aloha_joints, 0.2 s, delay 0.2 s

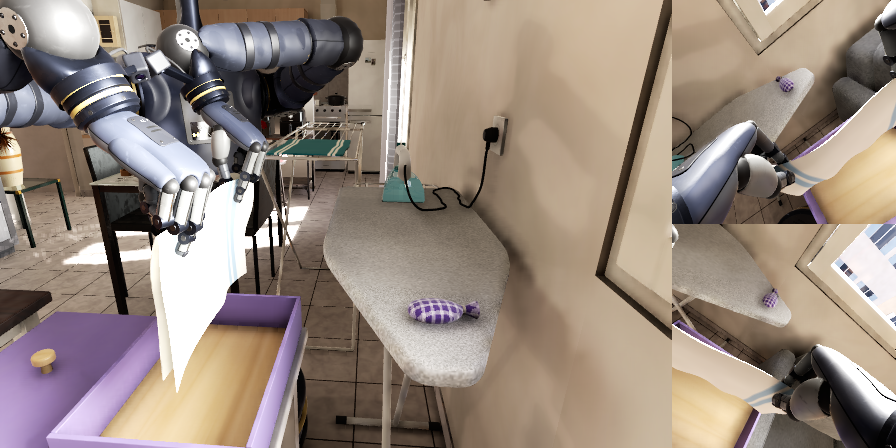R joints 92 49 -80 81 97 -73 -15, 613 -254 1030, -9 -10 -99, 69 71 -13, 0, tips 16 39 125, 16 53 126, 7 45 63, -10 43 56, -22 41 51. L joints 108 -7 -96 87 85 -101 134, 466 -113 1031, -5 -15 -99, -74 -66 14, 0, tips 13 -38 125, 17 -52 126, 7 -45 62, -10 -43 56, -22 -42 51. Torso joints 665. Base. Camera 1026 -368 1192, -73 60 -33, 63 77 0
[1.893, -0.115, -1.671, 1.522, 1.488, -1.758, 2.346, 0.00, 0.013, -0.038, 0.125, 0.017, -0.052, 0.126, 0.007, -0.045, 0.062, -0.010, -0.043, 0.056, -0.022, -0.042, 0.051, 1.604, 0.857, -1.397, 1.408, 1.687, -1.276, -0.255, 0.00, 0.016, 0.039, 0.125, 0.016, 0.053, 0.126, 0.007, 0.045, 0.063, -0.010, 0.043, 0.056, -0.022, 0.041, 0.051, 0.665, 0.000, 0.000, 0.000]

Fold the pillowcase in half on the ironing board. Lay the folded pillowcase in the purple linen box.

[1.894, -0.115, -1.671, 1.523, 1.489, -1.758, 2.346, 0.00, 0.020, -0.076, 0.104, 0.025, -0.015, 0.103, 0.007, -0.045, 0.062, -0.011, -0.042, 0.056, -0.022, -0.042, 0.051, 1.604, 0.857, -1.397, 1.407, 1.687, -1.277, -0.256, 0.00, 0.020, 0.076, 0.105, 0.024, 0.017, 0.104, 0.007, 0.045, 0.063, -0.011, 0.042, 0.056, -0.021, 0.041, 0.051, 0.665, 0.000, 0.000, 0.000]
